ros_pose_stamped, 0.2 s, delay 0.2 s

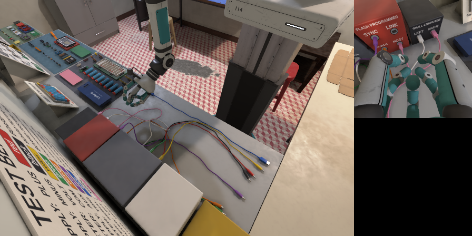R 537 -287 97, 82 -10 -57, -56 -40 -73, 25, tips 0 -29 147, 27 -9 146, 7 10 147, 12 -17 93, -12 -4 147. Base. Camera 733 250 669, -40 -45 -80, -72 70 -3
pose: {position: {x: 0.5366, y: -0.2866, z: 0.0975}, orientation: {x: -0.728, y: 0.504, z: -0.413, w: 0.215}}
gripper: {position: 0.0253}
thumb: {thumb_x: 0.0000, thumb_y: -0.0286, thumb_z: 0.1466}
index: {index_x: 0.0271, index_y: -0.0088, index_z: 0.1464}
middle: {middle_x: 0.0070, middle_y: 0.0099, middle_z: 0.1468}
ring: {ring_x: 0.0124, ring_y: -0.0173, ring_z: 0.0930}
little: {little_x: -0.0116, little_y: -0.0041, little_z: 0.1468}
base: {forward: 0.0000, left: 0.0000, turn_left: 0.000}

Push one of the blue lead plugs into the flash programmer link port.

pose: {position: {x: 0.4998, y: -0.2922, z: 0.0978}, orientation: {x: -0.652, y: 0.604, z: -0.437, w: 0.137}}
gripper: {position: 0.0251}
thumb: {thumb_x: 0.0000, thumb_y: -0.0288, thumb_z: 0.1467}
index: {index_x: 0.0273, index_y: -0.0088, index_z: 0.1464}
middle: {middle_x: 0.0075, middle_y: 0.0102, middle_z: 0.1461}
ring: {ring_x: 0.0123, ring_y: -0.0173, ring_z: 0.0932}
little: {little_x: -0.0115, little_y: -0.0041, little_z: 0.1469}
base: {forward: 0.0001, left: 0.0000, turn_left: 0.000}
